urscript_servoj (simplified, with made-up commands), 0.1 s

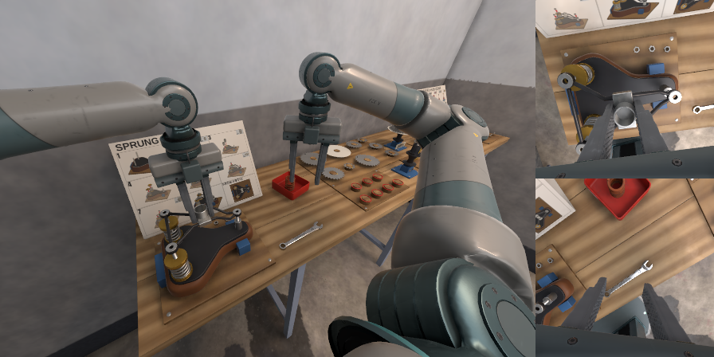R joints 117 75 -88 126 -67 109 -77, 406 -411 184, 0 0 -100, -75 -66 0, 58. L joints 109 -1 -89 93 109 -90 86, 486 -138 151, 0 0 -100, -14 -99 0, 30. Torso joints 574. Base. Head -38 35. Camera 124 -58 487, 64 -51 -57, -62 -79 0
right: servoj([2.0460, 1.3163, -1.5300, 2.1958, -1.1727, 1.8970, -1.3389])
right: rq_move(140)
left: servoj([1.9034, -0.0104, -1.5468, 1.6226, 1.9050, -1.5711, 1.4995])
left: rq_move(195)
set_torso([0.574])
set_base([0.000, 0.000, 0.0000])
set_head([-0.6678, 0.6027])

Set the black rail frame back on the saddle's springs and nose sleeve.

left: servoj([1.9009, -0.0099, -1.5489, 1.6263, 1.9024, -1.5692, 1.5018])
left: rq_move(255)
set_base([0.000, 0.000, 0.0003])
set_head([-0.6667, 0.6027])
